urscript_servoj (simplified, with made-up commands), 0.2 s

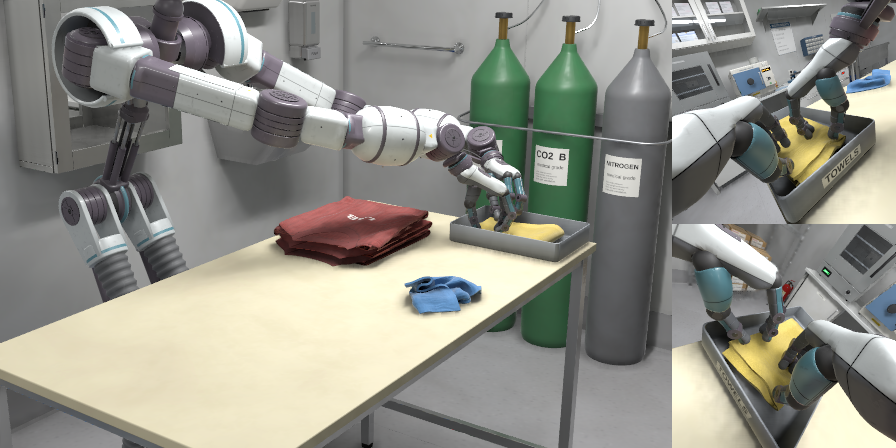R joints 98 -19 -95 42 52 -50 47, 814 414 38, 2 0 -100, 88 47 2, 32, tips 21 32 153, 30 83 155, 6 86 154. L joints 53 55 -27 68 116 -45 -50, 809 511 48, 25 -42 -87, -85 32 -41, 20, tips 21 -38 153, 30 -78 154, 6 -78 154. Torso joints 472. Base. Camera 1875 -1728 764, -56 78 -29, 81 58 0
right: servoj([1.7029, -0.3239, -1.6559, 0.7352, 0.9001, -0.8667, 0.8182])
right: rq_move(186)
right: set_thumb([0.021, 0.032, 0.153])
right: set_index([0.030, 0.083, 0.155])
right: set_middle([0.006, 0.086, 0.154])
left: servoj([0.9232, 0.9658, -0.4628, 1.1830, 2.0221, -0.7825, -0.8675])
left: rq_move(213)
left: set_thumb([0.021, -0.038, 0.153])
left: set_index([0.030, -0.078, 0.154])
left: set_middle([0.006, -0.078, 0.154])
set_torso([0.472])
set_base([0.000, 0.000, 0.0000])

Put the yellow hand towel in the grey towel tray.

right: servoj([1.7030, -0.3209, -1.6570, 0.7461, 0.8962, -0.8718, 0.8262])
right: set_thumb([0.022, 0.031, 0.153])
left: servoj([0.9162, 0.9760, -0.4672, 1.1953, 2.0322, -0.7750, -0.8663])
left: rq_move(209)
left: set_thumb([0.021, -0.036, 0.153])
